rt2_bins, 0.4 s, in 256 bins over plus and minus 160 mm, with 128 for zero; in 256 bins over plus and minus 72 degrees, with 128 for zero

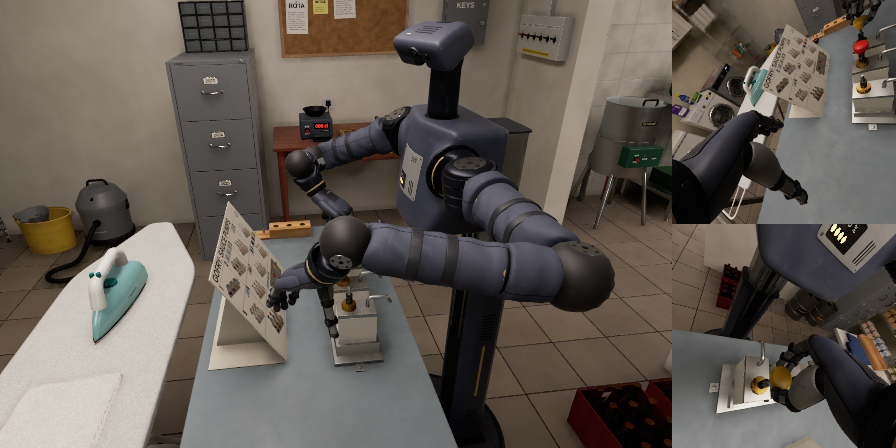R 295 -60 224, 1 0 -100, -84 54 0, 29, tips 15 24 124, 24 68 125, 6 69 125, -10 43 56, -22 42 51. L 419 381 312, 0 0 -100, -57 82 0, 96, tips 15 12 123, 21 -106 124, 4 -106 125, -13 -107 122, -28 -104 102. Base. Camera 465 991 807, -14 -88 -46, -99 16 -2

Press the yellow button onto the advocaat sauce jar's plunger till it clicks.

0 128 127 128 128 128 128 218 128 128 128 128 128 128 128 128 128 128 128 128 128 128 128 128 128 128 128 128 128 0 128 128 128 128 128 128 128 128 128 128 128 128 128 128 128 128 128 128
